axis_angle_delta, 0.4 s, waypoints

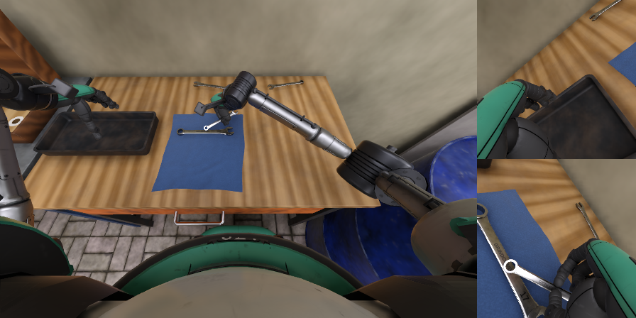R 526 60 840, 1 0 -100, 86 51 1, 0, tips 17 35 107, 19 54 107, 6 45 63, -10 43 56, -22 42 51. L 448 390 929, 0 0 -100, -100 0 0, 96, tips 15 12 123, 21 -106 124, 4 -106 125, -13 -107 122, -28 -104 102. Base. Head 0 54. Camera 121 0 1283, 48 0 -88, 0 -100 0

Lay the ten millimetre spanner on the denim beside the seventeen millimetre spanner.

right position: -2.1 3.2 -0.5; rotation: -0.03 -0.01 -1.00 13.4; gripper: 0.0; thumb: 0.1 0.6 -0.4; index: 0.0 -0.2 -0.1; middle: 0.0 0.0 0.0; ring: 0.0 0.0 0.0; little: 0.0 0.0 0.0
left position: 0.0 0.0 0.0
base: 0.0 0.0 0.0
